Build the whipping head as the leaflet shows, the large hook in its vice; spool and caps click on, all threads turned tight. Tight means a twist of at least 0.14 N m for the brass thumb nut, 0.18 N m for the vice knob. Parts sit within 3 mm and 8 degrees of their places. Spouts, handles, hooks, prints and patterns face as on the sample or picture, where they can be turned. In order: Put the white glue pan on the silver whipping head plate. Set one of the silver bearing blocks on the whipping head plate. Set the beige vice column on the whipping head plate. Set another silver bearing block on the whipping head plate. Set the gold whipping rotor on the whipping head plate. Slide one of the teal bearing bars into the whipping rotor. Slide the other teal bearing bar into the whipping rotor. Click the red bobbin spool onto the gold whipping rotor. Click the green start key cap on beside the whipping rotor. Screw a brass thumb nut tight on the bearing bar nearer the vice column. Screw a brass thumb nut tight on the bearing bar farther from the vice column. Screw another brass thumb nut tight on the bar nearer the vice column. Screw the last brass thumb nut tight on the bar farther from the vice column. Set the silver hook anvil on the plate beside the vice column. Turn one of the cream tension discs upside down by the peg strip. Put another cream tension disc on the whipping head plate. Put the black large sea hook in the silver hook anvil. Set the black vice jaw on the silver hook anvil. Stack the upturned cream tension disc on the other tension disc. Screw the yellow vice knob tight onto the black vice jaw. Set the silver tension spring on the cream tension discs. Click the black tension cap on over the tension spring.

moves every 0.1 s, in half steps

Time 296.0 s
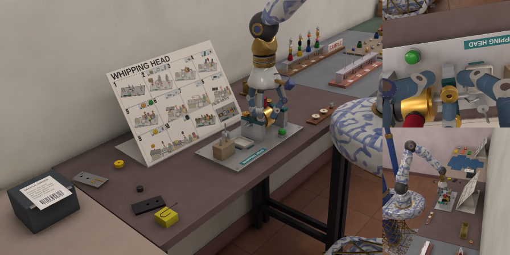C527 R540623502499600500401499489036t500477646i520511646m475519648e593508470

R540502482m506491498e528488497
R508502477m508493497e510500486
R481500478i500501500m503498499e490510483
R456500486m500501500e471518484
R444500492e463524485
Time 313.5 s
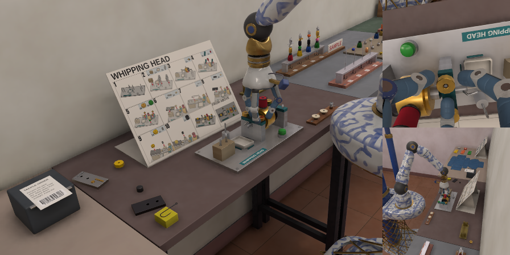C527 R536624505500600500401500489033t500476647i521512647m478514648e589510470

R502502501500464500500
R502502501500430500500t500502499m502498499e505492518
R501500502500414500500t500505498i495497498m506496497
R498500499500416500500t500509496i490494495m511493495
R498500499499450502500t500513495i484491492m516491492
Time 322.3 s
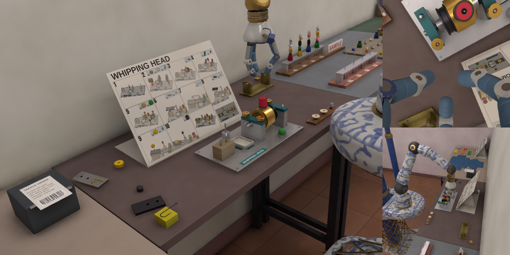C527 R540602540500600499404500527032t500476647i520512646m479512647e589507483

R510500582502536501500t500497500e457524525
R511500584502552501500i502501500e454528529
R513500595503564503500e452532538
R513500601503570503500e451536546
R514500604503570503500e453540555
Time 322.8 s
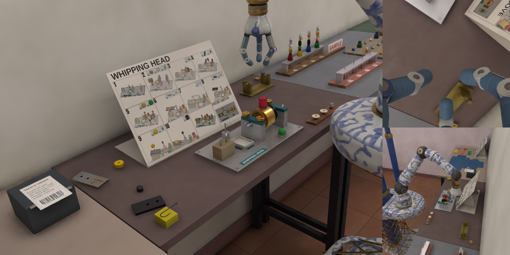C527 R543602566499600501431499572038t500473647i523514646m477513647e576515493

R514500606501570502500e459542563
R514498606501570504500e464544569
R514500604503572505500e471546573
R514500604503570505500e479548575
R514500604501570504500
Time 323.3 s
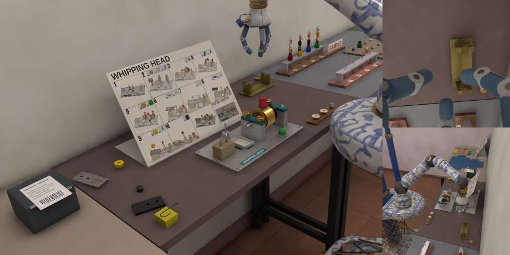C527 R547602594497600503488497599038t500473647i524514646m477513647e567527512

R513498599501568504500
R511498586501556504500
R510500576501542504500
R509506584501524502500
R511514601
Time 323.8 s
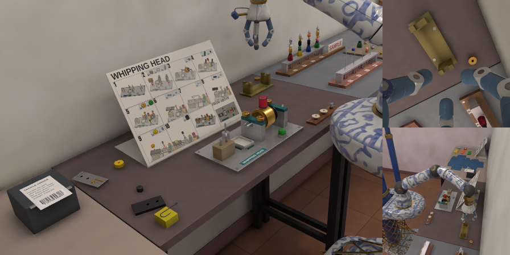C527 R549603617496600503527498596038t500473647i524514646m477513647e569539533

R514536604504502501500
R514560591
R507586564
R503602540e506566537
R499602518
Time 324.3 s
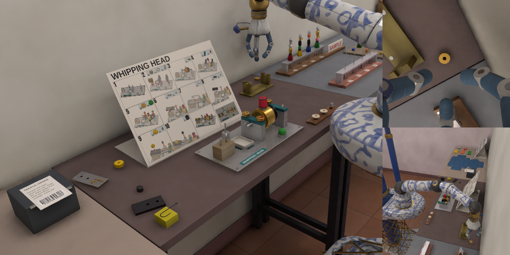C527 R552623634496600504527497596038t500473647i524514646m477513647e577557554

R498592506
R498570499
R498548499
R498524499
hold
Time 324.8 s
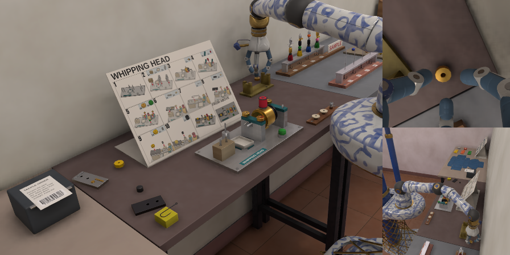C527 R552637635496600505527497596038t500473647i524514646m477513647e575564554

hold
hold
R499512496
R496526493
R495530495
R497526497
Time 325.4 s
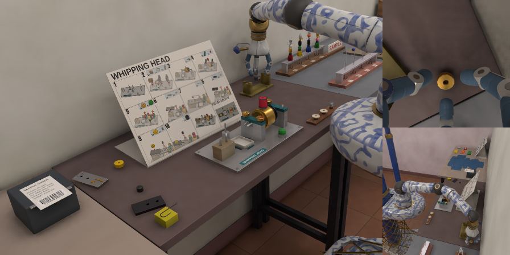C527 R551641634496600505527497596038t500473647i524514646m477513647e574565553

R501516498
hold
hold
Rt500503500i498499500m502498500
Rt500505500i496498500m504497500
Rt500505500
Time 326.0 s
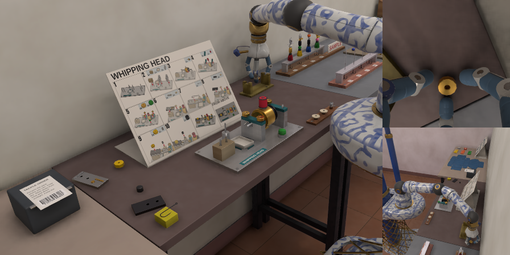C527 R551643633496600505527497596034t500476647i522513646m479512646e574566553

Rt500505500i496498500m504498500
Rt500505500i496498500m504498500
Rt500505500i496498500m504498500
Rt500505500i496497500m504498500
Rt500505500i496497500m504498500
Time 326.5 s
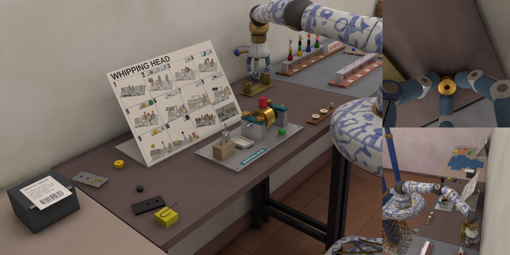C527 R551643633496600505527497596021t500483647i517510647m484509647e574566553

Rt500501500i500499500m501500500
Rt500503498i495497497m505497497
Rt500506496i491495495m509495495
Rt500509496i488494494m511493494
Ri490494495m510494495
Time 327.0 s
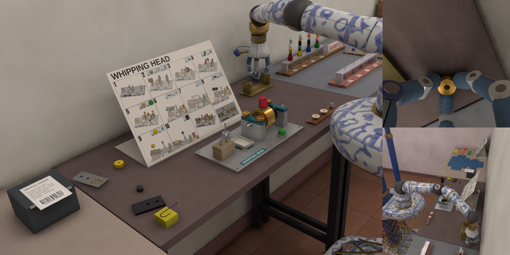C527 R551643633496600505527497596017t500484646i515509646m486509646e574566553

hold
hold
R500482500
R503466503
R520458516
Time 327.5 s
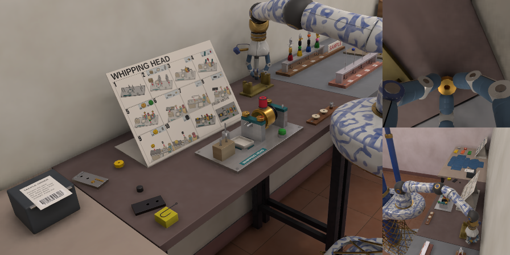C527 R551640634496600505527496596017t500484646i515509646m486509646e574564553

R542462527
R565474504e503470497
R580488469e475450462
R580492439e468434445
R577494428498500499500e475436443
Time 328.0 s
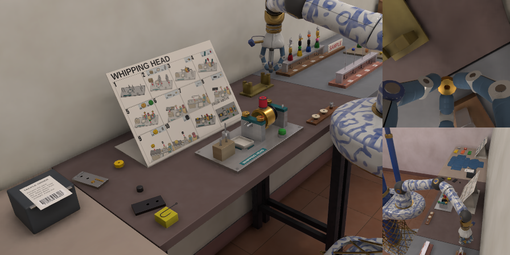C527 R567634631495600505527496596017t500484646i515509646m486509646e573554549

R572492421e479438442
R567488417t500508496m509493495e485442444
R559482415
R552478413
R539470413
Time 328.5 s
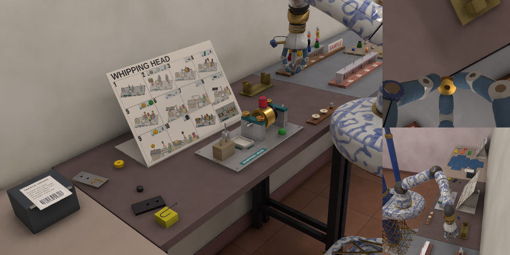C527 R584630610495600505527496596017t500484646i515509646m486508646e570538534

R528468416e500448435
R520478431e498464448
R513490448e498476462
R508498471e500488479
hold
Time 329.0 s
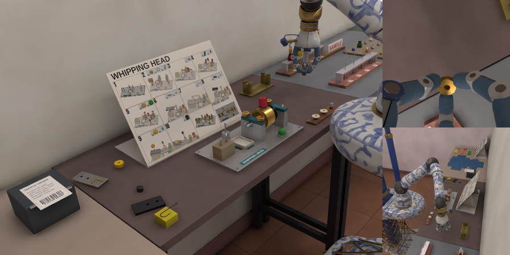C527 R589625595496600505527496596017t500484646i515509646m486508646e571528522

R500500500
hold
hold
B500505500
B500513500
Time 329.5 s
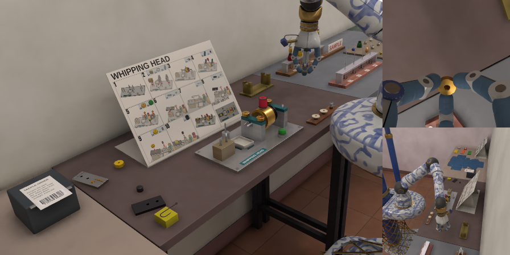C527 R589625594496600504527497596017t500484646i515509646m486508646e570528521

B500523500
B500531500
B500539499
B500545499
B500550499
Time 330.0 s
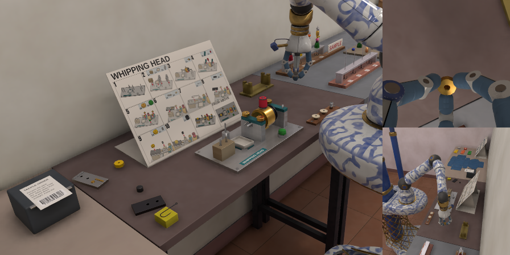C527 R579625584496600504527497596017t500484646i515509646m486508646e558528509

B500553500
B499554499
B499553499
B500550499
B500546500
